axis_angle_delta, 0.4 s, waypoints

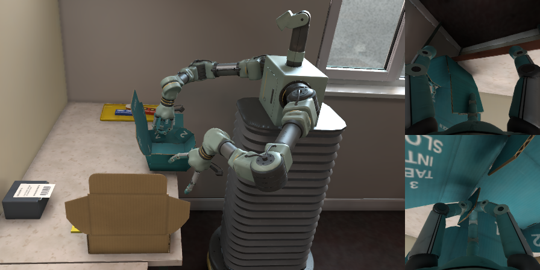R 537 -163 844, 16 -5 -99, 1 100 -5, 0, tips 0 -8 143, 5 5 142, -5 5 141. L 432 172 839, 37 -40 -84, 2 90 -43, 142, tips 0 80 147, 69 -39 147, -69 -39 146. Base. Camera 547 1366 1627, -12 -88 -46, -99 9 8

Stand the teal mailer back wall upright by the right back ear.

right position: -0.6 -0.1 -0.8; rotation: -0.77 -0.64 -0.01 0.5; gripper: 3.0; thumb: 0.0 2.4 -1.8; index: -2.7 -1.8 -2.7; middle: 2.8 -1.8 -2.8
left position: 0.1 -4.3 -0.1; rotation: -0.51 -0.81 -0.28 8.0; gripper: 14.2; thumb: 0.0 0.0 0.0; index: 0.1 -0.1 0.0; middle: -0.1 -0.1 0.0
base: 0.0 0.0 0.0
